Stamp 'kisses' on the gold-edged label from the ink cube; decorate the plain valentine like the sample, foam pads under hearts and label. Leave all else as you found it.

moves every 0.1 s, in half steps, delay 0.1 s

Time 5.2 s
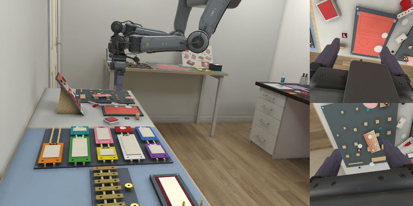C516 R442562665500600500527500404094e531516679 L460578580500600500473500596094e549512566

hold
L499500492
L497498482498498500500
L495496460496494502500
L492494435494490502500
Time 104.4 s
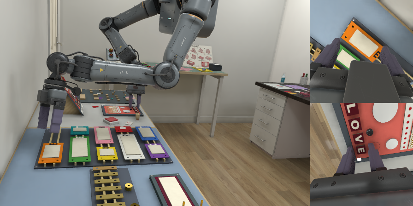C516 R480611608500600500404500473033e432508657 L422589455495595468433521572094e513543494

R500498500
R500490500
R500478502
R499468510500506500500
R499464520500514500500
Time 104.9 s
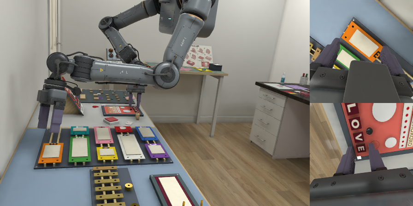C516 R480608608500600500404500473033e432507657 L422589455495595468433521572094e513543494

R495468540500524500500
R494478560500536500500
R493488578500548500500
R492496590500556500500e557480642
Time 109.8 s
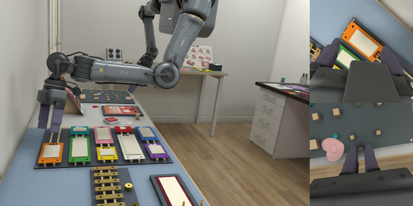C516 R467606676461591489473500596018e482480725 L423589455495595468433521572094e513543494

R506468432508496476500
R507482424508494474500
R509496424508494474500
R509502424508496474500
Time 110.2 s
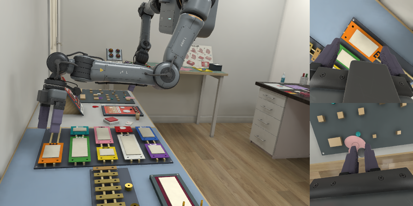C516 R469601662477597493469500595018e481478725 L422589455495595468433521572094e513543494

R509502418508494474500
R508500410508494476500e393576423
R504500402507494480500e380580396
R503502394507492486500e388580378
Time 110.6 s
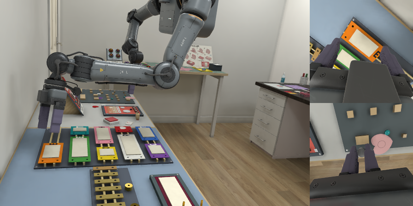C516 R471601643494600498465500594018e464491715 L423589455495595468433521572094e513543494

R505502388505492490500e406574366
R506502382502494494500e423564361
R505506392500494498500e446552372
R504514408500494500500e465542392
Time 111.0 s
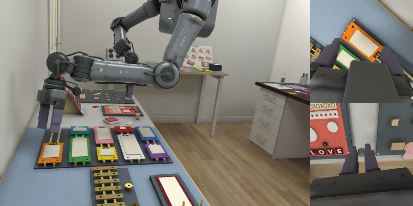C516 R471601618500600500460500592018e443507687 L422589455495595468433521572094e513543494

R504524432
R503530456500496500500
R501532478
R500528494
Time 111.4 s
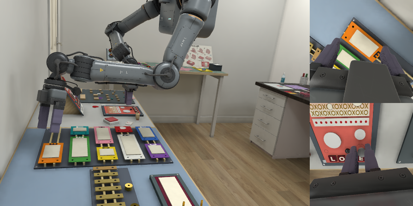C516 R472606605500600500457500590018e439515669 L422589455495595468433521572094e513543494

R500520500
R500514500
R500508500
hold
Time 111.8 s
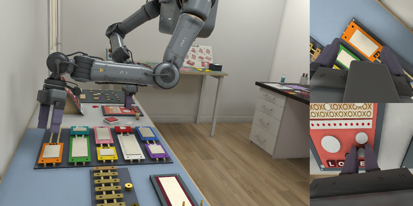C516 R472611604500600500457500590018e440517668 L422589455495595468433521572094e513543494

hold
hold
R500500500500500500513
hold
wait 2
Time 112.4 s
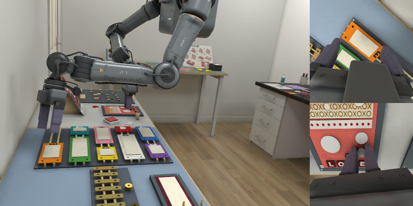C516 R472611605500600500457500590018e440517668 L422589455495595468433521572094e513543494

hold
hold
R500494500
R500484500
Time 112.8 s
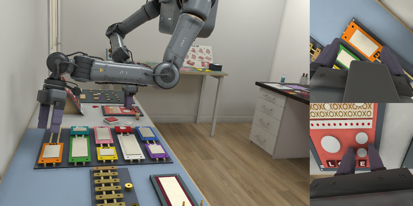C516 R472611604500600500457500590031e440517668 L422589455495595468433521572094e513543494

R494474502
R484466505500502500500
R465464510500506500500
R443470514500508500500
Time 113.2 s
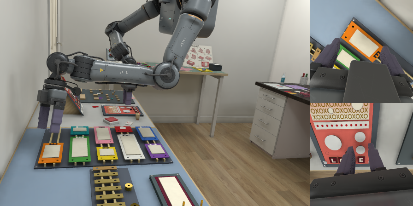C516 R469604605500600500458500591031e439514669 L423589455495595468433521572094e513543494

R421482519500512498500
R402492524500514500500
R400504526500514500500
R412514522500514500500
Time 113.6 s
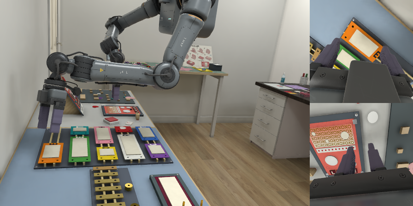C516 R451601610500600500466500594031e437507677 L422589455495595468433521572094e513543494

R435518516500510500500
R459514509500506500500
R478508505
hold
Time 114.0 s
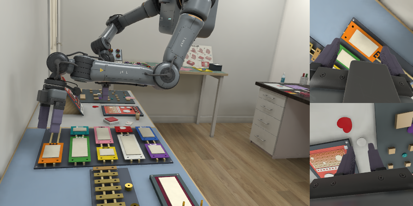C516 R438604613501600500473500596031e438504680 L422589455495595468433521572094e513543494

R498500500
hold
hold
R500516500
R502532498
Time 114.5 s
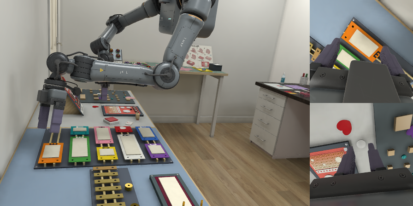C516 R438605613500600500473500596031e438504680 L422589455495595468433521572094e513543494

R502536498
R502530500e501508490
R500522500
R498514500
